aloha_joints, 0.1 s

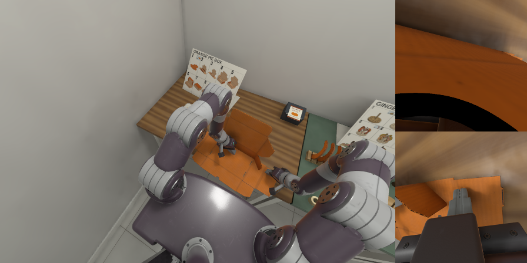R joints 15 50 36 101 -53 -37 46, 419 -176 20, 38 40 -84, -8 -89 -46, 0. L joints -5 55 31 91 -73 -33 84, 438 40 17, 16 -54 -83, 4 -83 55, 0. Torso joints 818. Base. Camera 1 35 840, 46 27 -84, 50 -87 0
[-0.083, 0.959, 0.537, 1.585, -1.278, -0.578, 1.472, 0.00, 0.267, 0.877, 0.621, 1.766, -0.927, -0.646, 0.807, 0.00, 0.818, 0.000, 0.000, 0.000]

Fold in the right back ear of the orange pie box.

[-0.087, 0.972, 0.537, 1.572, -1.274, -0.575, 1.469, 0.00, 0.264, 0.893, 0.618, 1.751, -0.927, -0.640, 0.813, 0.05, 0.817, 0.000, 0.000, 0.000]
